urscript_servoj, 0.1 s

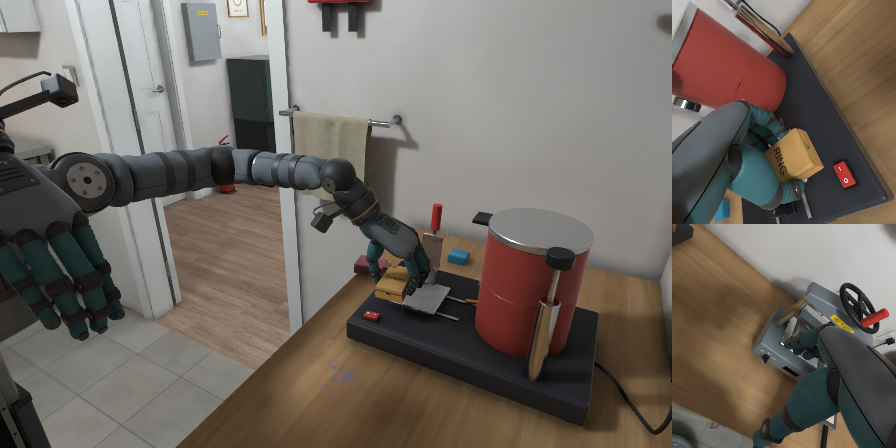R joints 146 16 -95 116 -73 82 -82, 322 31 324, 0 0 -100, 100 0 0, 96, tips 15 -12 123, 21 106 124, 4 106 125, -13 107 122, -28 104 102. L joints 26 82 -21 88 69 -58 6, 459 493 118, -1 16 -99, -100 -7 0, 45, tips 15 -16 124, 21 -76 126, 4 -76 126, -12 -76 122, -28 -72 109. Torso joints 791. Camera 722 -135 557, -47 77 -43, 86 52 -2
servoj([2.5545, 0.2842, -1.6630, 2.0203, -1.2752, 1.4373, -1.4394]) # right
rq_move(0) # right
set_thumb([0.015, -0.012, 0.123]) # right
set_index([0.021, 0.106, 0.124]) # right
set_middle([0.004, 0.106, 0.125]) # right
set_ring([-0.013, 0.107, 0.122]) # right
set_little([-0.028, 0.104, 0.102]) # right
servoj([0.4455, 1.4253, -0.3697, 1.5406, 1.2107, -1.0112, 0.0976]) # left
rq_move(136) # left
set_thumb([0.015, -0.016, 0.124]) # left
set_index([0.021, -0.076, 0.126]) # left
set_middle([0.004, -0.076, 0.126]) # left
set_ring([-0.012, -0.076, 0.122]) # left
set_little([-0.028, -0.072, 0.109]) # left
set_torso([0.791])

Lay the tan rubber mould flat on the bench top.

servoj([2.5537, 0.2839, -1.6640, 2.0194, -1.2766, 1.4368, -1.4400]) # right
servoj([0.3079, 1.5555, -0.3964, 1.8206, 1.0611, -0.9883, 0.5706]) # left
rq_move(175) # left
set_thumb([0.014, -0.034, 0.121]) # left
set_index([0.021, -0.066, 0.124]) # left
set_middle([0.004, -0.070, 0.124]) # left
set_ring([-0.013, -0.072, 0.121]) # left
